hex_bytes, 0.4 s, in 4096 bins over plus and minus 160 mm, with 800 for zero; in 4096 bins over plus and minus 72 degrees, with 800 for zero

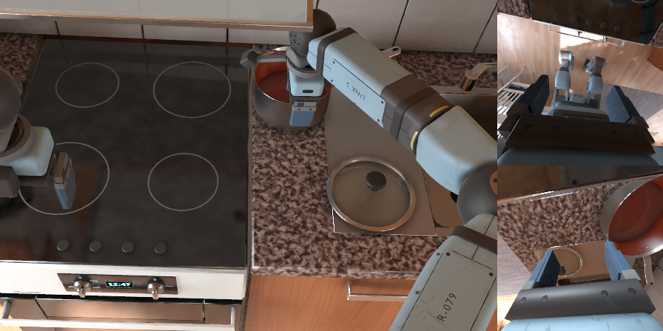R 132 758 708, 0 100 5, -3 -5 100, 75. L -258 609 396, 0 100 0, 100 0 -1, 94. Camera 928, 4 81 59, 100 -5 0

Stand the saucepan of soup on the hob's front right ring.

9A1B029607D57C9B203BE8007FF800800800800000
